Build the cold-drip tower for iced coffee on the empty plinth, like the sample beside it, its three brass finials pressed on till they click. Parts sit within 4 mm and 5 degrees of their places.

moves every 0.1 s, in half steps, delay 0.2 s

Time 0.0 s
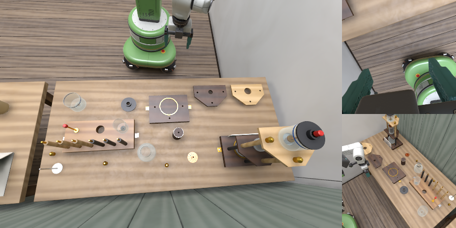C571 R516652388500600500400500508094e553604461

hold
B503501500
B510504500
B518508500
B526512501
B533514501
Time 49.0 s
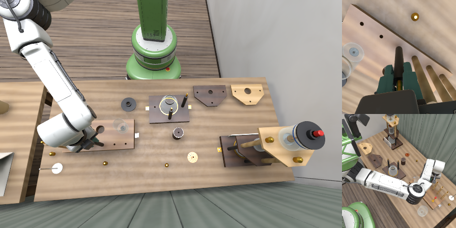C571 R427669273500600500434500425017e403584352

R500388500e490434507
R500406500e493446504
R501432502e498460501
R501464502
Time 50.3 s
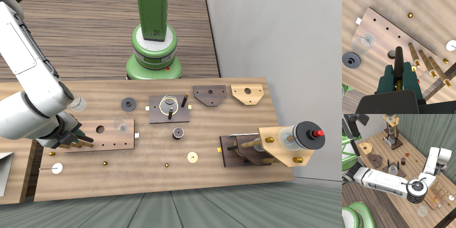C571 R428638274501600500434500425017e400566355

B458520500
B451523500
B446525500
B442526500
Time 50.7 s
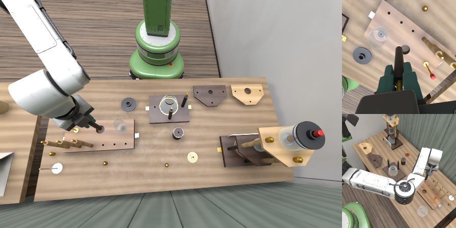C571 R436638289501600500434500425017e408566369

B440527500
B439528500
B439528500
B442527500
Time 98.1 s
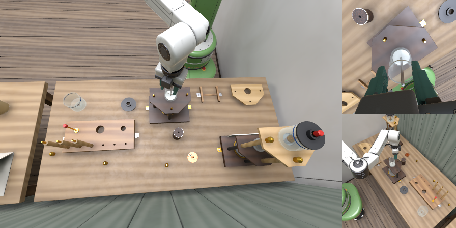C571 R505637318500600500409500541046e472572397

R527586423500486500500e535552422
R538586430498486501500e539548427
R546588439498488501500
R552590447498488501500
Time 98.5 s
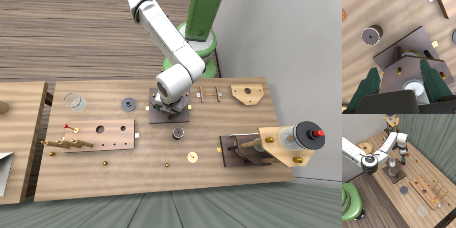C571 R507653300500600500405500532068e478581380

R554590458498488501500
R542576473498490501500
R526558485499492498500e525528479
R511532495
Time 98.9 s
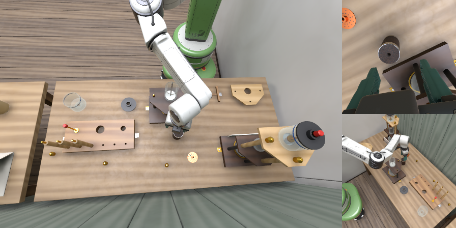C571 R517672289500600500403500524068e487592367

R504512500498498501500
hold
R500498500
hold
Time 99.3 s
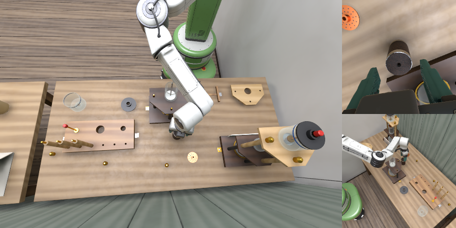C571 R520680287500600500402500520068e491596364

R500508500
R502524499
R502534499502500499474
R500532500
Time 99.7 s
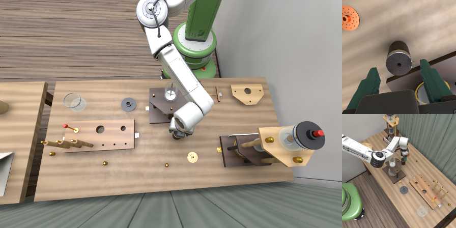C571 R520680287500600499402500520068e491596364

R498524501
hold
R500502500
hold
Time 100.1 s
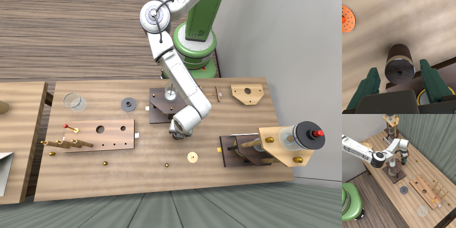C571 R520687287500600500402500520065e493600364

hold
hold
R500476500500500500494
R500450500
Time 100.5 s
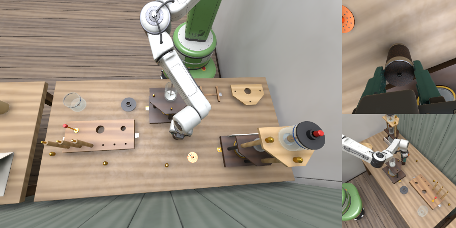C571 R520687287500600500402500520048e493600364

R498420501e477452505
R500402500e476442504
R498390501500500500500e478438502
R499390503e480440506
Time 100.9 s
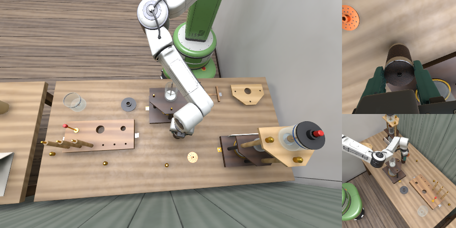C571 R520678287500600500402500520048e490595364

R499390506e480442510
R499390510e482440512
R495390515e483440514
R492392522e481438522
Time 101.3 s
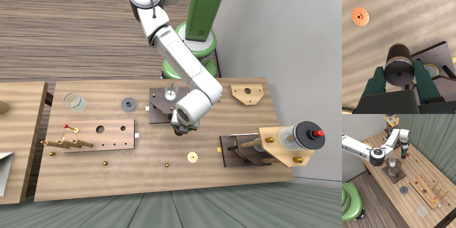C571 R520655287500600499402500520048e486583366

R492396529e482438524
R491398537
R487404549
R483412561
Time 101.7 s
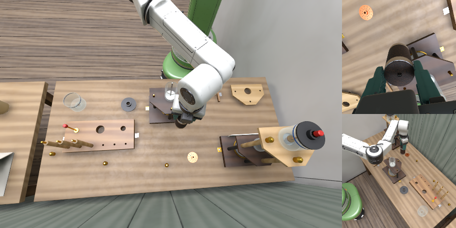C571 R518632292500600500402500520048e482570370

R478430576e472458571
R474448588e470464586
R470474598e471482595
R472494597e475498595
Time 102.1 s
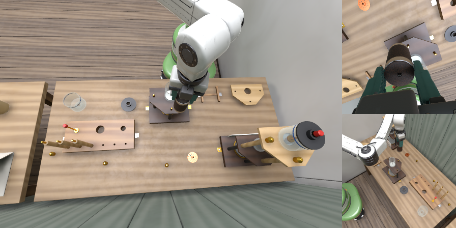C571 R515614304500600499402500520048e477560381

R477508579e481506584
R484514556
R492510529
R498504511
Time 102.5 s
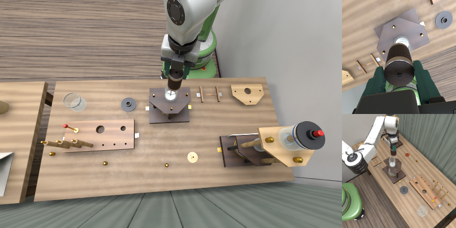C571 R510612323500600499402500520048e471558400

hold
hold
hold
R501510497
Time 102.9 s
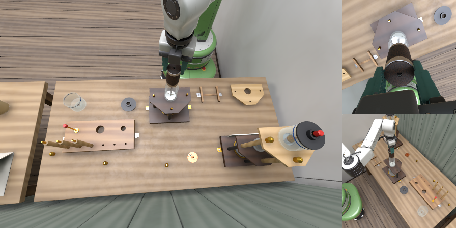C571 R508613327500600500402500520048e471559404

R501524497
R502536499
R503540501
R501546502
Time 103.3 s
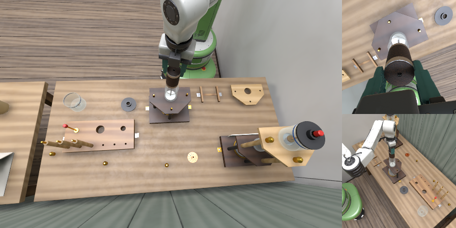C571 R508617327500600500402500520048e471561404

R500548500
R500552500
R500554500e499528503
R500564500e502534499
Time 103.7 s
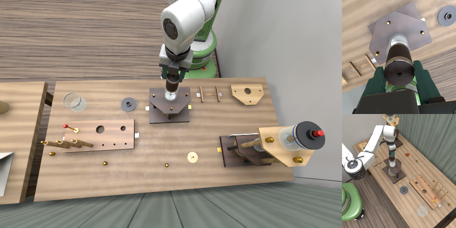C571 R509627327500600500402500520048e470567404

R500570500e501538502
R502562499
R500544500
R500522500
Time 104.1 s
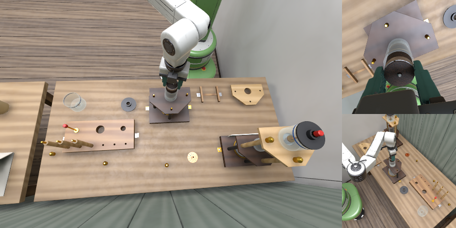C571 R509640326500600500402500520048e471574404

hold
hold
R500502500500500500512
hold
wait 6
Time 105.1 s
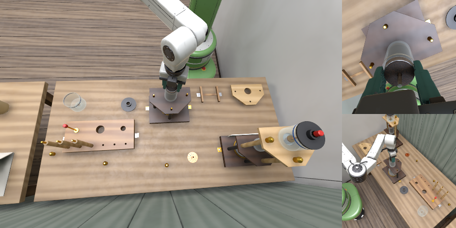C571 R509644326500600500402500520048e471578403

hold
hold
hold
hold
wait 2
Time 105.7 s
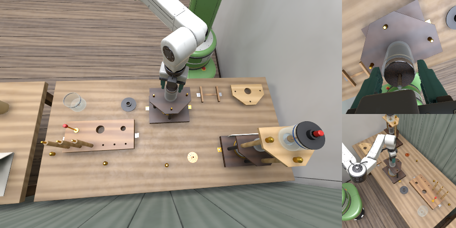C571 R509645326500600500402500520060e471578404

R501472502
R500446500500500500474
R501428494
R507430486
R518460462
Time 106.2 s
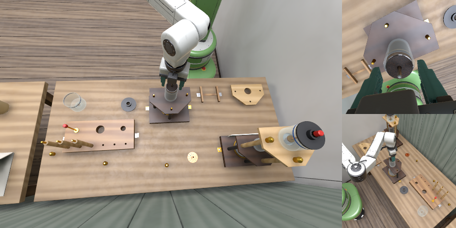C571 R509638326500600500402500520060e471575404

R531500437e514496429
R539536420e522516412
R540556415e528532411
R540570415e535544411
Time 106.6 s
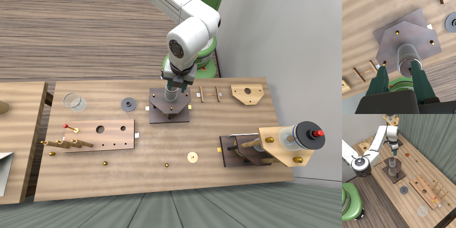C571 R513632317500600500402500520035e472571395

R539574417e539546417
R539580420e544546421
R537582421
R535582422
